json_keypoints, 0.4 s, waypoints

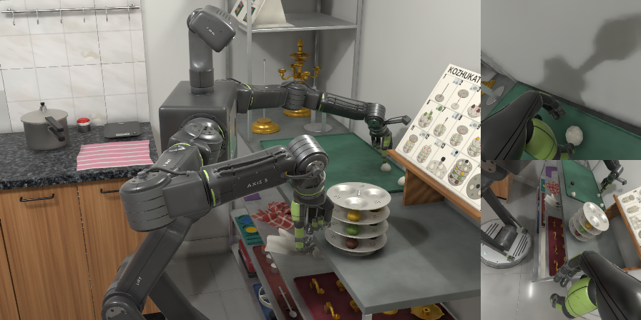R 279 -378 223, -7 -22 -97, 26 94 -23, 18, tips 15 31 124, 23 63 126, 6 63 125, -10 40 66, -21 39 60. L 618 536 62, 12 -1 -99, -30 -95 -3, 48, tips 15 -15 124, 24 -78 125, 7 -79 125, -10 -40 66, -22 -39 60. Base. Camera 238 -1361 800, -8 92 -37, 100 8 -1
{"right": {"points": [286.7, -352.2, 339.9, 273.7, -396.1, 227.4, 283.4, -360.7, 218.8], "thumb": [15.0, 30.6, 124.4], "index": [23.3, 63.4, 125.7], "middle": [6.1, 63.1, 125.3], "ring": [-10.1, 40.4, 66.0], "little": [-21.1, 39.0, 59.7]}, "left": {"points": [603.3, 536.9, 181.3, 607.7, 503.4, 61.3, 628.1, 568.3, 63.2], "thumb": [15.0, -15.3, 124.3], "index": [23.5, -78.2, 125.2], "middle": [6.8, -78.6, 125.5], "ring": [-10.3, -39.8, 66.4], "little": [-21.6, -38.6, 59.9]}, "base": [0.0, 0.0, 0.000]}

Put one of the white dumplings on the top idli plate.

{"right": {"points": [287.1, -352.4, 339.8, 274.1, -396.1, 227.2, 283.8, -361.0, 218.7], "thumb": [14.9, 31.5, 124.4], "middle": [6.0, 62.8, 125.1], "ring": [-10.2, 40.7, 65.9], "little": [-20.8, 39.0, 59.6]}, "left": {"points": [606.0, 532.9, 146.3, 612.7, 503.8, 26.5, 630.1, 559.4, 28.1], "thumb": [15.0, -21.3, 124.3], "index": [23.5, -73.2, 125.1], "middle": [5.8, -73.6, 125.5], "ring": [-10.3, -39.8, 66.3], "little": [-21.1, -39.1, 59.5]}, "base": [0.0, -0.2, 0.000]}
